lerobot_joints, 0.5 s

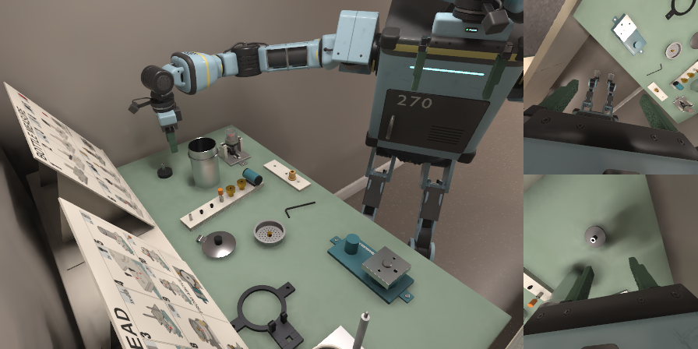R joints 51 80 -21 61 79 -95 21, 372 -733 92, 0 1 -100, -72 -70 -1, 64. L joints 135 4 -71 75 -71 115 -101, 431 -16 400, 0 0 -100, 0 -100 0, 110. Torso joints 451. Camera 1119 -109 666, -73 -31 -61, -37 93 -3
{"right_j1.pos": 51.3, "right_j2.pos": 80.2, "right_j3.pos": -20.6, "right_j4.pos": 61.2, "right_j5.pos": 78.5, "right_j6.pos": -94.7, "right_j7.pos": 20.6, "right_grip.pos": 58, "left_j1.pos": 134.8, "left_j2.pos": 4.3, "left_j3.pos": -70.9, "left_j4.pos": 75.0, "left_j5.pos": -70.8, "left_j6.pos": 114.8, "left_j7.pos": -101.0, "left_grip.pos": 100, "t1.pos": 450.8}

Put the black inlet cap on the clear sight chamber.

{"right_j1.pos": 74.9, "right_j2.pos": 66.5, "right_j3.pos": -28.0, "right_j4.pos": 42.6, "right_j5.pos": 59.9, "right_j6.pos": -98.2, "right_j7.pos": -14.2, "right_grip.pos": 58, "left_j1.pos": 134.7, "left_j2.pos": 4.3, "left_j3.pos": -70.9, "left_j4.pos": 75.0, "left_j5.pos": -70.8, "left_j6.pos": 114.8, "left_j7.pos": -101.0, "left_grip.pos": 100, "t1.pos": 450.9}
